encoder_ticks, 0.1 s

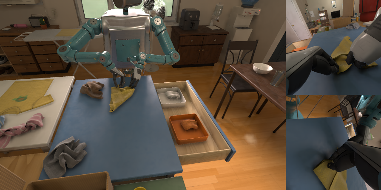R joints 68 46 -76 121 62 -63 -31, 436 -113 147, 36 -16 -92, -10 97 -21, 5, tips 15 37 125, 21 57 126, 4 59 125. L joints 49 25 -72 121 8 -77 97, 446 -22 143, 7 -49 -87, -99 -11 -2, 0, tips 14 -41 125, 21 -45 124, 5 -53 126. Torso joints 251. Base. Camera 1348 -100 785, -76 14 -63, 18 98 1
2820,2571,1187,3430,2751,1333,1692,5,15,37,125,21,57,126,4,59,125,2602,2335,1231,3423,2137,1175,3156,0,14,-41,125,21,-45,124,5,-53,126,251,0,0,2048

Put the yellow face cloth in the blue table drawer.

2820,2571,1187,3430,2751,1333,1692,0,15,43,124,21,50,125,4,55,126,2602,2335,1231,3423,2137,1175,3156,0,21,-82,101,18,-23,111,5,-37,117,251,0,0,2048
